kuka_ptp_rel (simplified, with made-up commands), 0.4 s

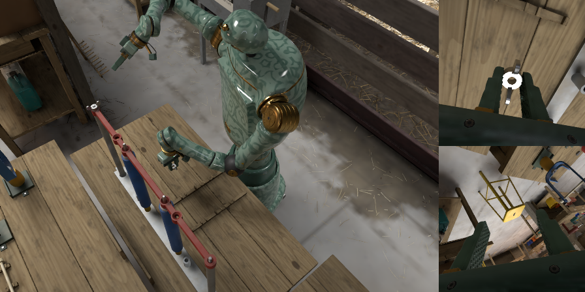R joints 125 62 -96 126 96 -95 129, 521 -270 531, 74 -5 -68, 41 83 39, 60. L joints 31 -4 -35 94 76 -153 32, 428 34 162, 0 -1 -100, 95 33 0, 22. Torso joints 328. Base. Camera 567 871 1443, -23 -54 -81, -92 39 1

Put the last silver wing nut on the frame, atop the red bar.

R: PTP_REL {A1 0.04, A2 0.18, A3 0.03, A4 0.15, A5 0.03, A6 -0.01, A7 -0.01}
L: PTP_REL {A1 16.18, A2 28.03, A3 -15.48, A4 15.34, A5 33.71, A6 4.75, A7 20.73}
L: GRIP(0.3)
